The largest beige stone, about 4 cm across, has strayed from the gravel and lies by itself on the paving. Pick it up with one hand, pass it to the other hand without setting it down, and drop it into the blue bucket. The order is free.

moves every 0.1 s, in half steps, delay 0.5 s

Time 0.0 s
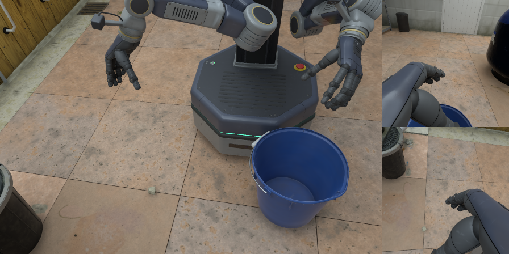C548 R442626404504590457423530556096t515488623i521606624m504606625r487607622l472604602e533602422 L566624383433571479487517598096t515512623i521394624m504394625r487393622l472396602e589638482

hold
R499504502 L499504502e500506500
R499518502e500520500 L499518502e500520500
R500534500e500536500 L502534501e500534500
R500546500e501544503 L502546501e499538504
R500550500e502546505 L500550500e499536510
R501544503e501542503 L499544502e500536506
R501538503e500540500 L499538502e500540500
R500528500e498534495 L500528500e502546488
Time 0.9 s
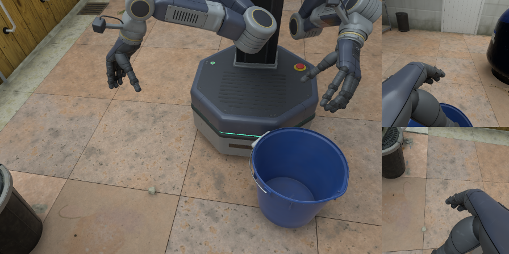C548 R442629404504590457423530557096t515488623i521606624m504606625r487607622l472604602e533604422 L566627383433572479487517598096t515512623i521394624m504394625r487393622l472396602e589639482

Re498518493 Le503532486
hold
hold
hold
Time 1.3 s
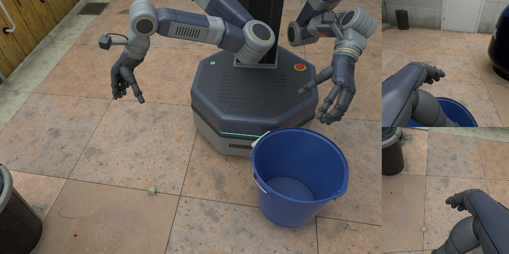C548 R442640404504590457423530557096t515488623i521606624m504606625r487607622l472604602e533614423 L566638383433572479487517598096t515512623i521394624m504394625r487393622l472396602e589648484

hold
hold
Lr500502500
Li501500500m501500500r500520501l501508504
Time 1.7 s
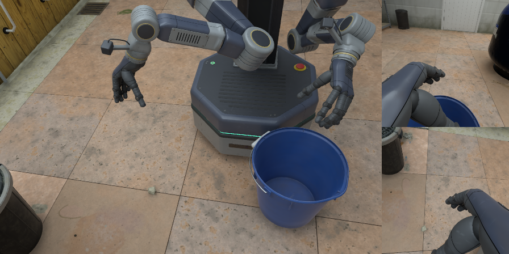C548 R442642404504590457423530556096t515488623i521606624m504606625r487607622l472604602e533619422 L566640383433571479487517598096t515512623i521394624m504394625r487393622l472396602e589654482

Li502500500r501552487l503537506
Lm502500500r502563458l507561486
Li502500500r502543447l507555457
Lr502516459l505528453
Lr501502485
Lr500500498l500500493
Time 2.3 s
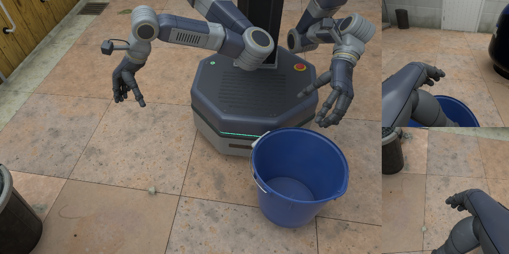C548 R442642404504590457423530557096t515488623i521606624m504606625r487607622l472604602e533619422 L566640383433571479487517598096t515512623i522395624m504394625r487405623l472400605e589654482

Lr500500498l500500498
Ri499500500m500493500r500499500 Lr500500498l500500498
Ri497500500m500467494r500480501l501492504 Lr500500498l500500498
Ri495500500m501444473r501448487l503463506 Lr500500498l500499499
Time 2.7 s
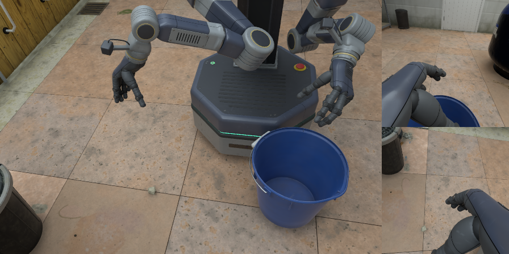C548 R442642404504590457423530557096t515488623i521606624m504606625r487607622l472604602e533619422 L566640383433571479487517598096t515512623i524395624m506394625r490460570l479462565e589654482

Ri495500500m502448456r502437457l507439486
Rm501471460r502457447l507445457
Rm501491478r502485459l505472453
Rm501498493r501498486
Rm501499494r500500498l500500493
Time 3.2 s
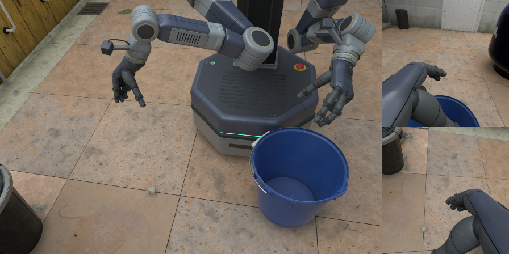C548 R442642404504590457423530557096t515488623i520606624m504595625r487602622l472603603e533619422 L566640383433571479487517598096t515512623i524395624m506394625r490460567l479462560e589654482

Rm500500495r500500498l500500498
Rr500500498l500500498
Rr500500498l500500498
Rr500500498l500501499
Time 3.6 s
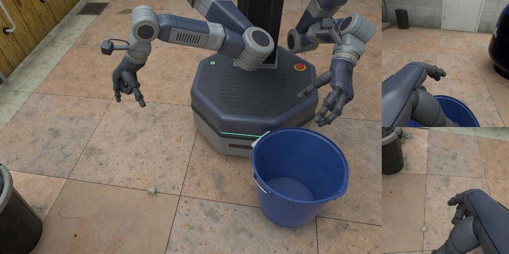C548 R442642404504590457423530557072t515488623i515605624m506544580r490540572l480538570e533619422 L566640383433571479487517598096t515512623i524395624m506394625r490460566l478461560e589654482

hold
hold
hold
hold
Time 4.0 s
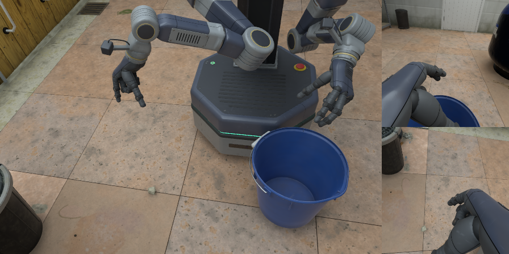C548 R442642404504590457423530557072t515488623i515605624m506543574r490540568l479538560e533619422 L566640383433571479487517598096t515512623i524395624m506394625r490460566l478461560e589654482

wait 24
R497522501499492502500t500503501i500492502
R496546501499484504500t500511502i500483502
R492570499497476508500t500511501i500484501
R488590498495470509500t500512500i500489500
R487598500495466509500t500510500i500490500
R487598502496466511500t500511500i500488500e496560566
R484598503496466511500t500513500i500489500
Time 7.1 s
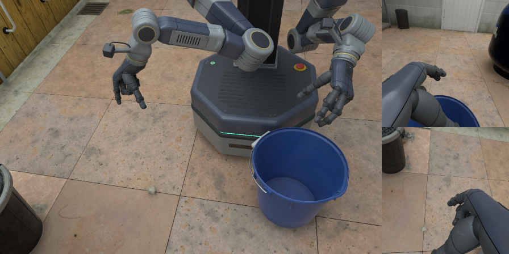C548 R442646404505590457421529553068t515489623i515601625m506544574r490540566l478539560e533620423 L566640383433571479487517598096t515512623i524395624m506394625r490460566l478461560e589654482

R484598503497466509500t500511500i500495500
R484596503497466509500t500499500i500498500
R487596502497466509500t500505500i500491499m500500499r500500499l500500499
R487598502494468511500t500501500i500499500m501500500r500501500l501500500
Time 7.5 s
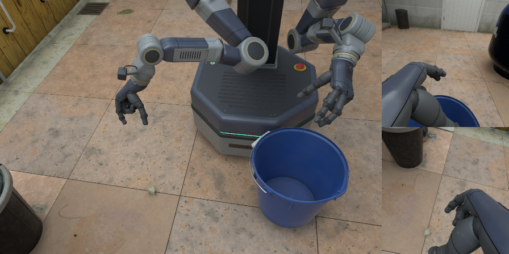C548 R440666404509590456409525532045t515504625i515584626m506544574r490540566l478539560e533633434 L566640383433572479487517598096t515512623i524395624m506394625r490460566l478461560e589654482

R485598501494468511500t500504500m500500501r500500501
R485598499497466509500t500503500m500500501r500500501
R487598500497466509500
R491598497495466509500
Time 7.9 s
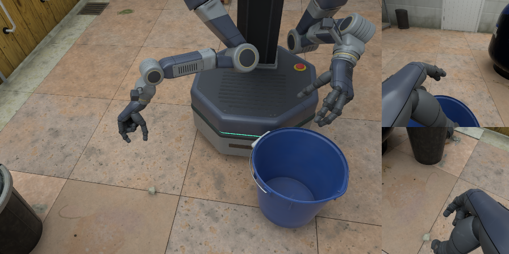C548 R436688404514589457402518506032t515513625i515576626m506543574r490540566l478539560e529645449 L566640383433572479487517598096t515512623i524395624m506394625r490460566l478461560e589654482

R493594491495468509500
R498584489497472509500
R505570487497476508500
R507552487498480506500
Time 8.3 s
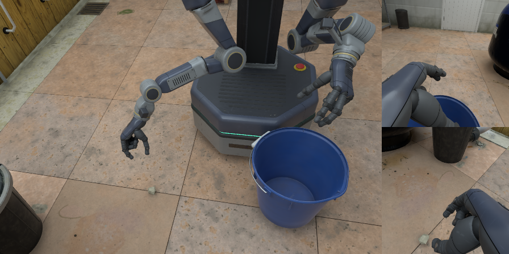C548 R433710404518589459403511480027t515517625i515575626m506543575r490540567l479539560e521653462 L566640383433572479487517598096t515512623i524395624m506394625r490460566l478461560e589654482

R506536489499486504500
R505518493
hold
R503498499497500501500
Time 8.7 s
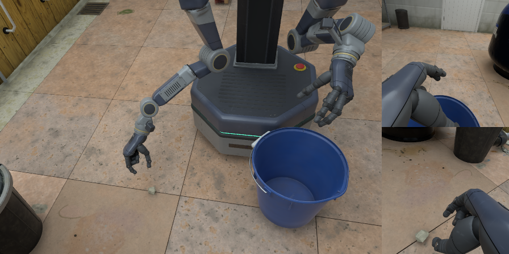C548 R432730403522589461409504458026t515518625i515575626m506543575r490540567l479539560e508659472 L566640383433572479487517598096t515512623i524395624m506394625r490460566l478461560e589654482

hold
R500498500500500500500
hold
hold
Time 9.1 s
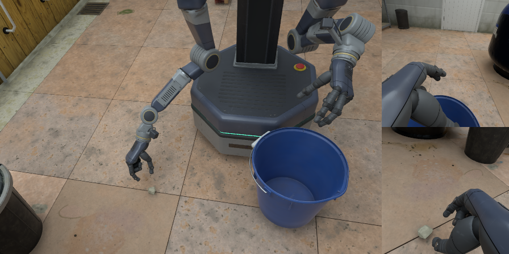C548 R433737401523590462413502451026t515518625i515575626m506543575r490540567l479539560e500660476 L566640383433572479487517598096t515512623i524395624m506394625r490460566l478461560e589654482

R505518491500502500500
R510536484500504500500
R513548481500504500500
R514550479500504500500
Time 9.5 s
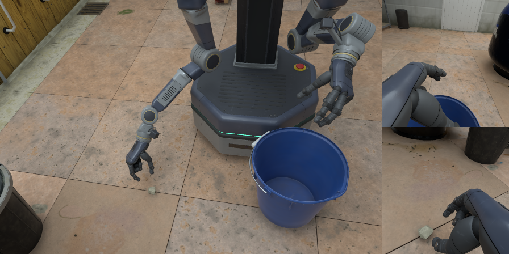C548 R433736401523589462413501451026t515518625i515575626m506543575r490540567l479539560e500660476 L566640383433572479487517598096t515512623i524395624m506394625r490460566l478461560e589654482

R510544482500504500500
R507532486499504502500
R506520489e474496491
R505514493500502500500e481498493
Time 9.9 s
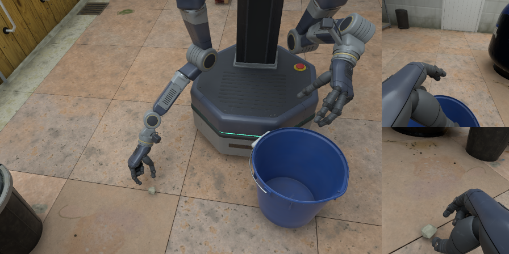C548 R434742398522590461412501452026t515518625i515575626m506543575r490540567l479539560e496660478 L566640383433572479487517598096t515512623i524395624m506394625r490460566l478461560e589654482

hold
hold
R500498500
hold
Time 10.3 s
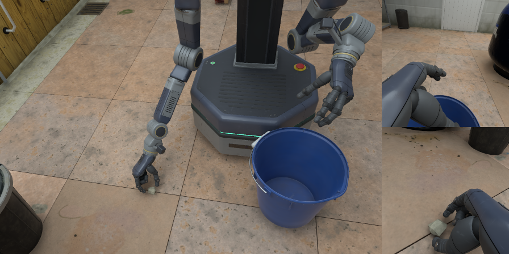C548 R436751395521590461411501455026t515518625i515575626m506543575r490540567l479539560e484660480 L566640383433572479487517598096t515512623i524395624m506394625r490460566l478461560e589654482

hold
hold
hold
R500500500t500506500i500495500
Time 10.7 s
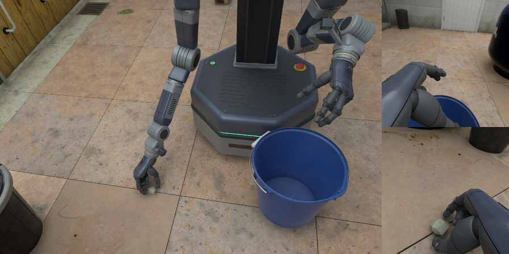C548 R437752394520590461411501455026t515518625i515575626m506543575r490540567l479539560e481660479 L566640383433572479487517598096t515512623i524395624m506394625r490460566l478461560e589654482

hold
Rt500506500i500494500
Rt500505500i500494500
Rt499505500i499494500
Rt500505500i500493500
Rt500502499i500496499
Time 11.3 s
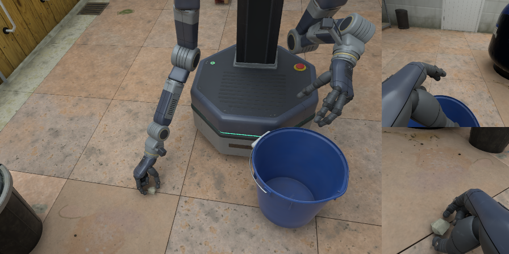C548 R436752394520590461411501455023t515521625i515573626m506543575r490540567l479539560e481660479 L566640383433572479487517598096t515512623i524395624m506394625r490460566l478461560e589654482

Rt501506498i501492498m500500499r500500499l500500499
Rt501511497i502487496m500500497r500500497l500500497
Rt501510498i501489497
Rt500506499i500493498m500500497r500500497
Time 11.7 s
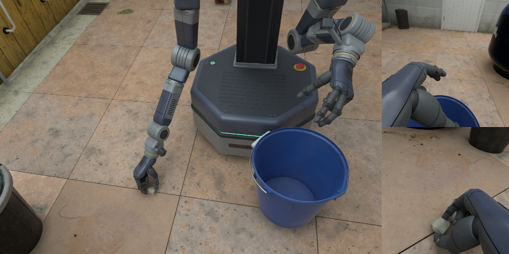C548 R436752394520590461411501455015t515526625i515569626m506543574r490540567l479539560e481660479 L566640383433572479487517598096t515512623i524395624m506394625r490460566l478461560e589654482

Rm500500497r500500497l500500498
Ri501494499m500500497r500500497l500500498
Rm500500497r500500497l500500498
R500500500
